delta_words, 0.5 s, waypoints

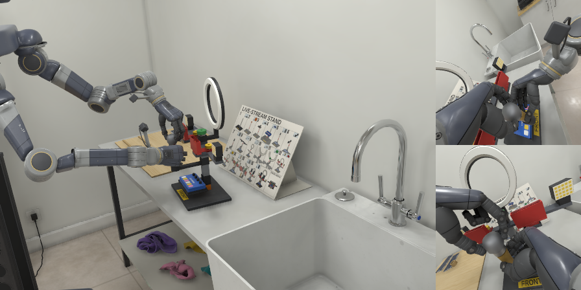R -216 626 1590, -7 42 90, 100 0 7, 18, tips 14 29 124, 21 61 126, 4 62 125, -13 57 122, -27 58 109. L -217 566 1594, 0 100 1, -82 -1 57, 34, tips 16 -22 125, 24 -71 126, 7 -71 125, -10 -40 57, -21 -40 52. Base. Camera 828, -3 36 93, 100 8 0

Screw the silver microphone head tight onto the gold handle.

R down 1 tipaway 0 close 15t501533486i499479492m500492496r502493497l500501500 L right 1 away 1 tipnear 1 cw 41 open 5t500504500i500497500m500496500r500501500l500501501 B500500500
